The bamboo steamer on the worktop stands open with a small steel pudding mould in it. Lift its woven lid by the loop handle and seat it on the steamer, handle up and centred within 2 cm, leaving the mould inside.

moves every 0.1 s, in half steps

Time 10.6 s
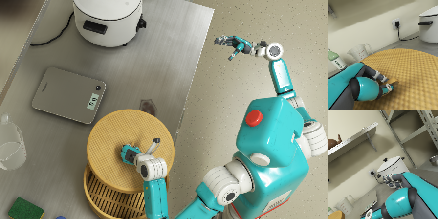C564 R576874480415498448448497585063t510492581i514569582m503570583r492570580l481569568e634894436 L505890397510583555597505475000t510475583i510463583m504471544r494473539l486473535e534887328

L489510416
L492520436
L495526459
L498522479
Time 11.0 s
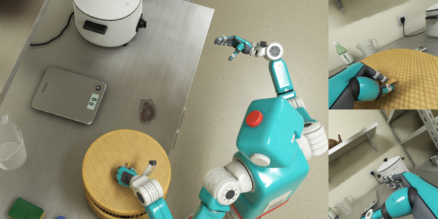C564 R576874480415498448448497585063t510492581i514569582m503570583r492570580l481569568e634894436 L502893384510583555597505475000t510475583i510463583m504471544r494473539l486473535e546890322

L501516491
hold
hold
hold
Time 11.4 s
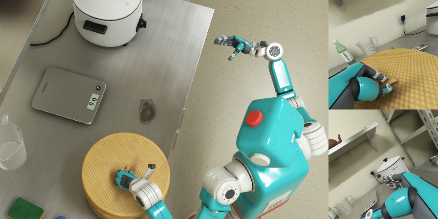C564 R576874480415498448448497585063t510492581i514569582m503570583r492570580l481569568e634894436 L502896383510583555597505476000t510475583i510463583m504471544r494473539l486473535e548891322

hold
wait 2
L504498500
hold
hold
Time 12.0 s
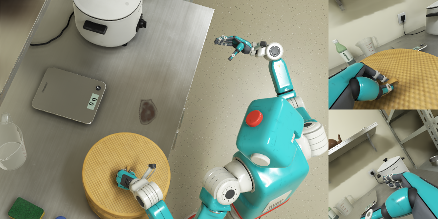C564 R576874480415498448448497585063t510492581i514569582m503570583r492570580l481569568e634894436 L502896383510583555597505476000t510475583i510463583m504471544r494473539l486473535e548891322

hold
L502500499
L502504499
L502508499
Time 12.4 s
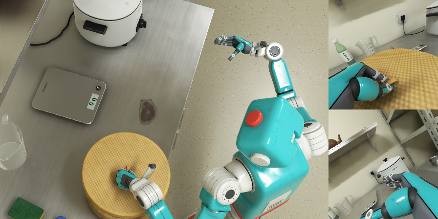C564 R576874480415498448448497585063t510492581i514569582m503570583r492570580l481569568e634894436 L502896383510583555597505476000t510475583i510463583m504471544r494473539l486473535e548891322

L502510499
L502510499
L502510499
L504510499
